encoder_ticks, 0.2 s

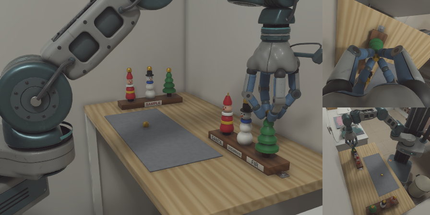R joints 80 -38 42 59 1 80 -159, 453 -492 135, 0 0 -100, -44 90 -1, 17, tips 0 -18 157, 18 0 158, 0 18 158, -17 0 158. Torso joints 508. Camera -289 -586 370, 85 43 -30, 44 -90 -2
2957,1615,2520,2716,2056,2953,240,17,0,-18,157,18,0,158,0,18,158,-17,0,158,508

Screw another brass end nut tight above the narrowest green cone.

2956,1616,2521,2715,2057,2953,240,0,0,-14,155,10,0,154,0,10,154,-8,0,154,508
